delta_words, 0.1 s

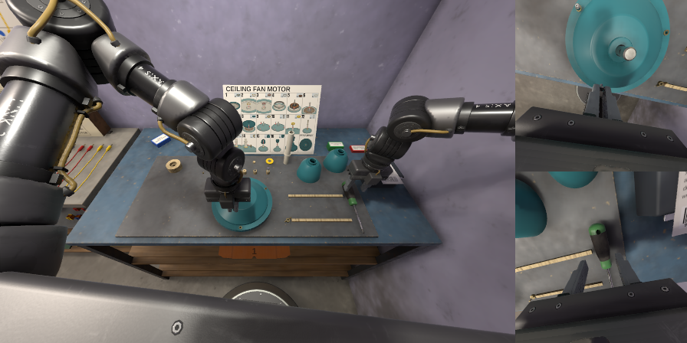R 350 508 352, 0 100 0, 100 0 -3, 50. L -73 461 247, 0 100 1, 100 0 0, 8. Base. Head 6 50. Camera 587, 0 77 64, 100 0 0

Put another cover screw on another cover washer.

R right 0 L right 17 down 24 near 37 tipaway 0 close 8 B500500500
